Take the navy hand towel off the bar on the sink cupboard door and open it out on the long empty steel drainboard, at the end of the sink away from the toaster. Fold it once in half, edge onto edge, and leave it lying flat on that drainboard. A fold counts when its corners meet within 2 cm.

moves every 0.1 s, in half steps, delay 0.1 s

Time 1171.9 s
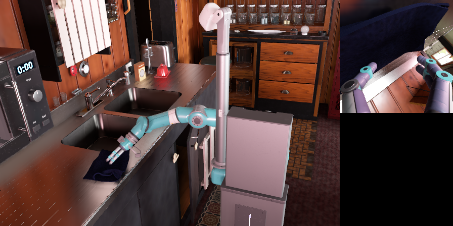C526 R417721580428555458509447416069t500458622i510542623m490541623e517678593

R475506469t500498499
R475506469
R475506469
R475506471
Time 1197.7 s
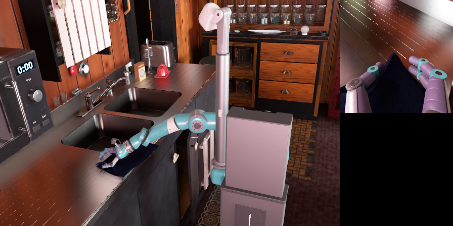C526 R407723583411540480468475592045t500470622i510529623m490529623e516680588

Ri500501500
Rt500497500i500503500m500503500
hold
R478500503
hold
Rt500496500i500504500m500504500
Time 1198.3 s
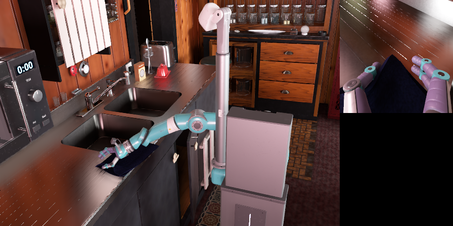C526 R407722583411540480468475592054t500466622i510533623m490533623e516680588

hold
hold
Rt500499500
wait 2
R480498503498498500500t500497500i500503500m500503500
R480494501t500496500i500504500m500504500
R482486500498496498500t500492500i500508500m500508500
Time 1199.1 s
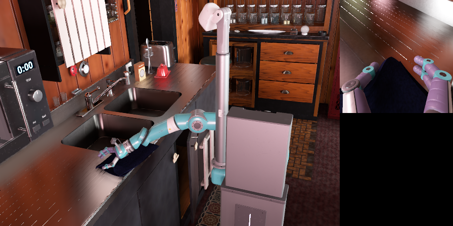C526 R407722583411540479467476591063t500461622i510538623m490538623e516680588

R486480498496496496500t500497500i500503500m500504500
R490472500494496496500t500491500i500509500m500509500
R498468504494496496500t500497500i500503500m500503500
R510470508496494496500t500491500i500509500m500509500
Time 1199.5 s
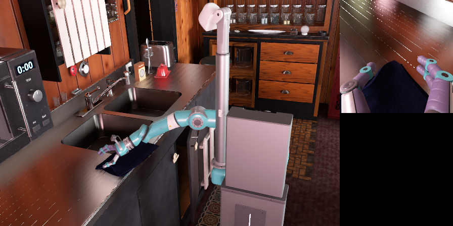C526 R408717582412541476465479591078t500454622i510545623m490546623e517673589

R522476515498492494500t500498500i500502500m500502500
R533482521498492494500t500493500i500507500m500507500
R541486523498492494500t500498500i500502500m500502500
R545488523498492494500t500494500i500506500m500506500
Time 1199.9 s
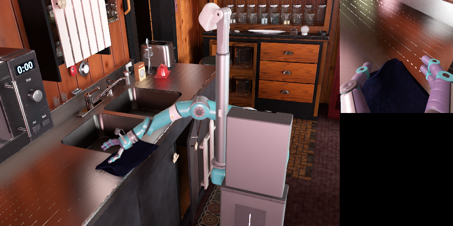C526 R416712584415543471460482590089t500448622i510551624m490551623e521660592

R545490521498492494500t500498500i500503500m500503500
R536494519498492494500t500496500i500504500m500504500
R522496515
R508500508500498496500
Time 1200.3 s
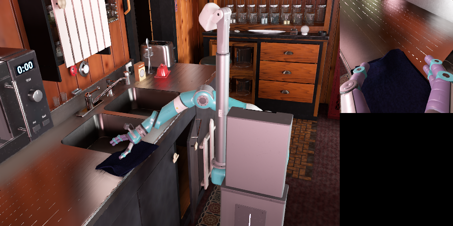C526 R427710588418546466455484588098t500443622i510556624m490556623e525652595

R498500504
hold
hold
hold
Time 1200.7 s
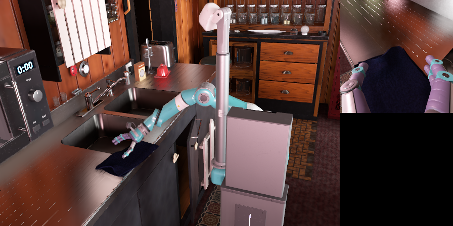C526 R428710588419547466454484588100t500442622i510557624m490557623e525651595

hold
R494502502
R496502504
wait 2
R492502502
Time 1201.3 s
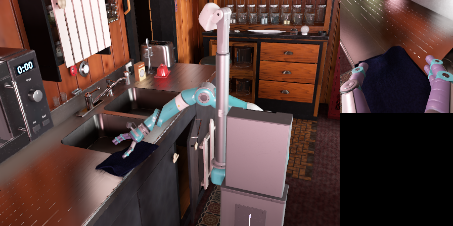C526 R428710588419547466454484588100t500442622i510557624m490557623e525651595

hold
R488504500t500503500i500499500m500499500
R482506494t500507501i500496501m500496501
R472510485498504498500t500502500i500501500m500499500
R463514477498506498500t500504501i500497501m500497501
R459518473498508498500t500500499i500499499m500498499
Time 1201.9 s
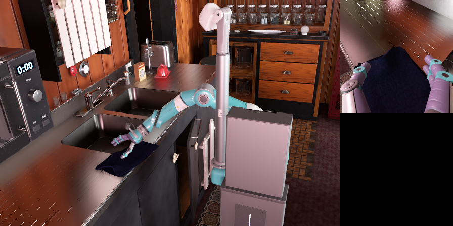C526 R425711586418547467456485589094t500446623i510555624m490555624e523654593

R457520471498508498500t500502499i500497499m500497499
R459516473498508498500t500502499i500498499m500497499
R464512481i500496500m500497500
R472506489498504500500t500502501i500498501m500497501
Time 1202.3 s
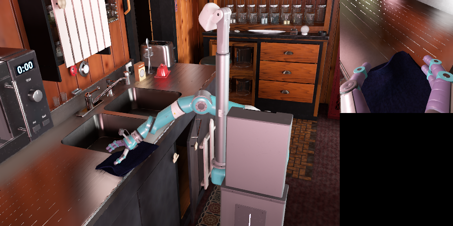C526 R419714580417548471461487591088t500449622i510552623m490551623e520660588

Rt500501500i500498500m500499500
R486500502500500500500t500503501i500497501m500496501
Rt500500499i500499500m500500499
Rt500503500i500498500m500497500
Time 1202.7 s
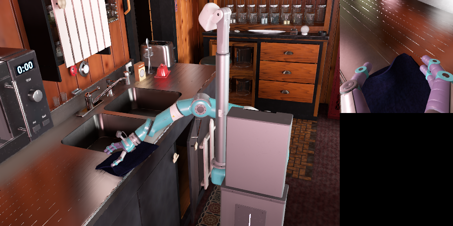C526 R418715579417548472462487591084t500451623i510549624m490548624e520661588

R488504508500494498500i500495499m500496499
R490512514500486496500t500503500i500492499m500495500
R492514516500484496500t500503500i500497500m500495500
R490510512t500503500i500496500m500496500
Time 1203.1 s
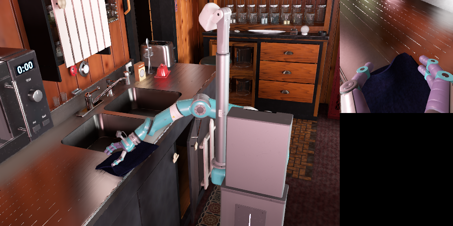C526 R418717580419549467456488589076t500453622i510543623m490544623e519664591

R488508506500494498500t500510500i500495500m500495500
R488514506502492498500i500496500m500495500
R488518508502490498500t500509500i500489500m500489500
R486520508502490498500t500507500i500494500m500495500
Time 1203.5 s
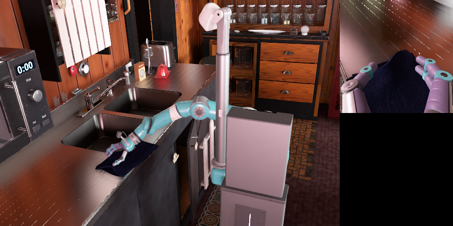C526 R418719581422551463451487586063t500462622i510539623m490539623e519668592

R486520506502492500500t500506500i500494500m500495500
R486520506t500505500i500495500m500495500
R486518504502498500500t500504500i500495500
R486516504502496502500t500501500i500499500m500499500
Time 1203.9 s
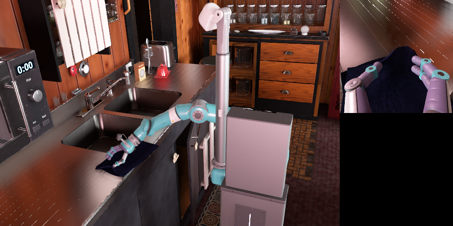C526 R418722582424551460447486584048t500469622i510531623m490532623e518672593

R486514502502496502500i500499500m500499500
R486512504
Rt500497500i500502500m500502500
R488506504
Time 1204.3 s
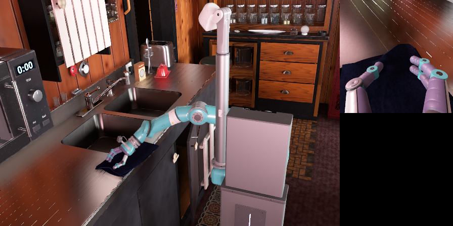C526 R418725581424551460446484583046t500470622i510530623m490530623e518673593

R488504504498502498500t500494500i500505500m500504500
R486504504
R486504502498502498500t500492500i500505500m500505500
Rt500493499
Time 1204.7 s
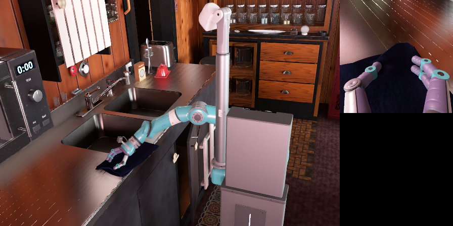C526 R418725582424551460447486583055t500465622i510534623m490533623e518673593

R486502504496500498500t500491499i500505500m500506500
Rt500493499
R484502504498502500500t500492500i500505500m500505500
R484502504498502500500t500494500m500504500
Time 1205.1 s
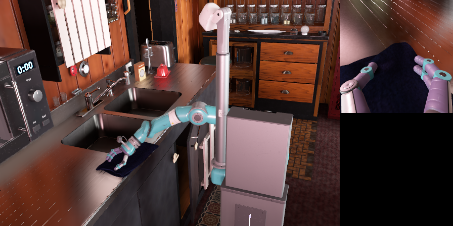C526 R418725582424551460447488584067t500457622i510539623m490539623e518674593

hold
Rt500498500
Rt500499500
Rt500501500
hold
Rt500502500
Rt500502500
Rt500503500
R486500504
R486494504t500503501
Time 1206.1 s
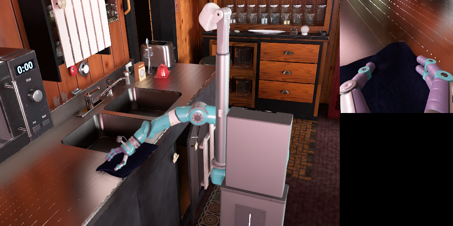C526 R418725582424551460448488585072t500456622i510541623m490542623e518674593

R486486502t500500501i500502500m500502500
R484480500500502502500
R480472495498504504500t500495500i500506500m500505500
R476468491498506504500i500505500
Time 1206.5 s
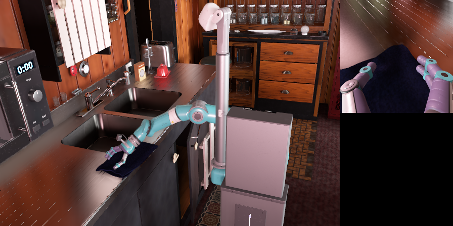C526 R417721581423550461449488585073t500456623i510543623m490543623e518670593

R474472489498508504500t500494500i500505500m500505500
R476480491498506504500
R480488495498504504500
hold
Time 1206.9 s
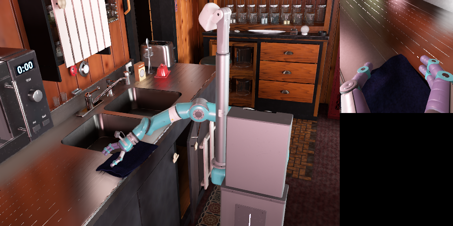C526 R415716579420547464453488588084t500450623i510548624m490548623e518668590

Rm500501500
hold
hold
R496500508t500502500m500499500
R508498512502500498500t500507500i500497500m500496500
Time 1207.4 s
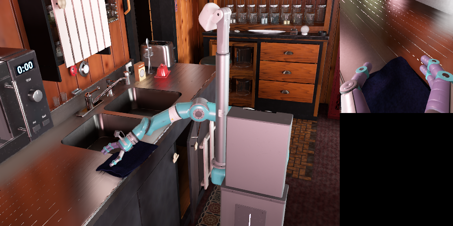C526 R415715579419546464454488588085t500450623i510548624m490549623e519666590

R522496517504500498500t500505500i500494500m500493500
R531494521504498498500t500507500i500489500m500492500
R537494523504498498500t500508500i500489500m500488500
R537494523504500496500t500508500i500489500m500488500
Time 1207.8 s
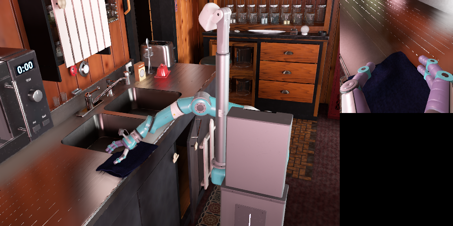C526 R422714582419548465454486587071t500457623i510541624m490542623e522657592

R530496517t500506500i500490500m500489500
R518498512t500505500i500495500m500495500
R506500508t500506500i500496500m500496500
Rt500499500i500499500m500499500
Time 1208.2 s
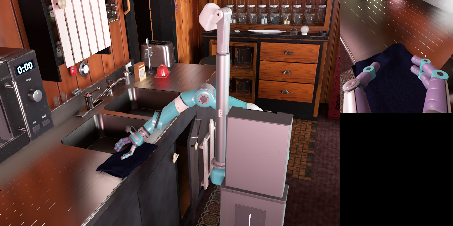C526 R429713585420549466454485587053t500464623i510531624m490531623e525651593

Rt500502499i500494499m500495499
Rt500503500i500499500m500499500
R492502506t500505499i500497499m500497499
R500504518502498500500t500503500i500501500m500501500
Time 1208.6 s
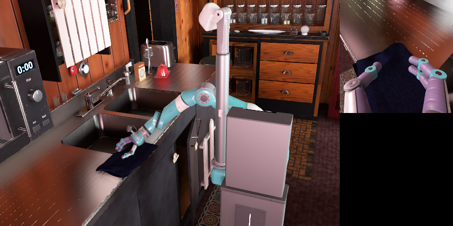C526 R429713585420549466454485587046t500468622i510528623m490528623e525651593

R509508534502494500500
R519510553500492500500
R526512567500490502500
R528516571500490502500
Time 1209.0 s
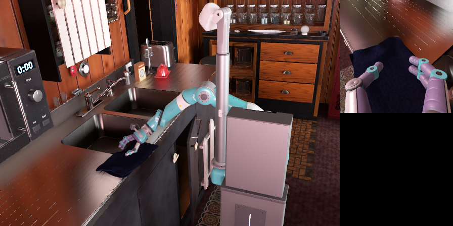C526 R434714595421549463449484585045t500469622i510529623m490529623e527651600

R524520567500490500500
R517528550500492500500
R509534534500492500500
R501538520500494500500
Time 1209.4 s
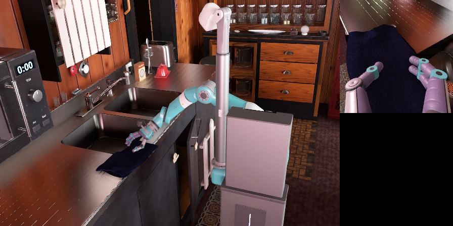C526 R440719605424549458444483581045t500469622i510529623m490529623e528655608

R498534514500496500500
R494528504
R490520498
R484512488
